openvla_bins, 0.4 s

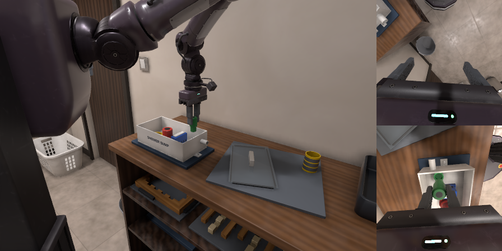R 20 -21 819, 1 92 38, -65 30 -70, 28. L -479 -224 910, 0 92 38, -99 6 -14, 110. Base. Camera 442, 0 -92 -38

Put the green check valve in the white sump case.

127 162 144 128 128 128 0 128 128 128 128 128 128 255 128 128 128
